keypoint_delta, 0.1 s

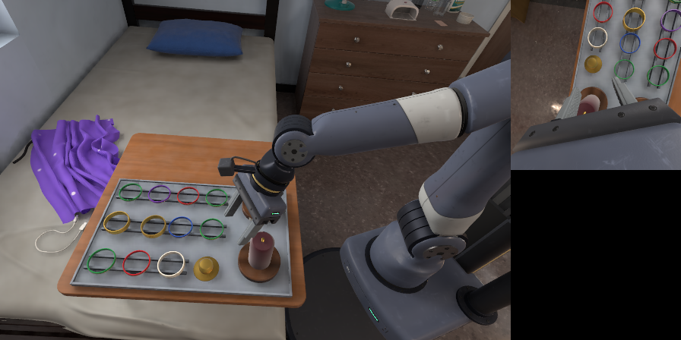R -4 498 302, -40 90 -18, -43 -1 90, 61. Base. Camera 644, 5 74 68, 100 -7 0

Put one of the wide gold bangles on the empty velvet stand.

R455520513497499497498499507 B500500500
